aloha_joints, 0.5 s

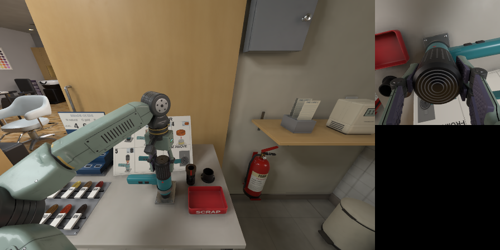R joints -62 107 63 110 64 108 145, 629 25 972, 0 0 -100, 36 93 0, 57. Torso joints 554. Camera 247 -14 1317, 90 -13 -42, -15 -99 0
[-1.087, 1.860, 1.101, 1.914, 1.115, 1.885, 2.534, 0.48, 0.554]

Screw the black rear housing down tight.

[-1.087, 1.857, 1.099, 1.912, 1.118, 1.891, 2.759, 0.41, 0.553]
